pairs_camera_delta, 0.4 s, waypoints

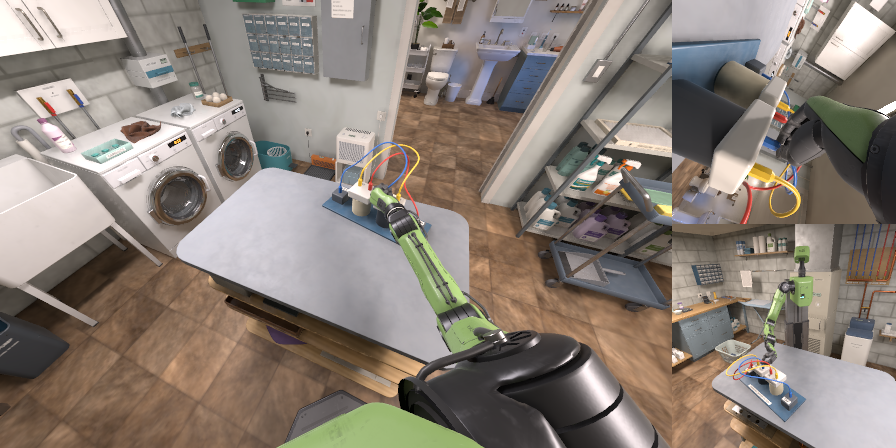R 186 -125 819, 43 -57 70, -90 -36 27, 2, tips 14 39 124, 22 58 124, 6 53 126, -10 42 56. Base. Head -21 47. Camera 679, 0 -68 -73

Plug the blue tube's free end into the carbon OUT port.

position x=+2 y=+0 z=+9 rotation rx=-0.4 ry=-0.1 rz=+0.0 grip=-2 thumb thumb_x=+10 thumb_y=+49 thumb_z=-36 index index_x=-2 index_y=-23 index_z=-12 middle middle_x=-3 middle_y=-27 middle_z=-19 ring ring_x=+0 ring_y=+0 ring_z=+0 | base forward=+0 left=+0 turn_left=+0.0
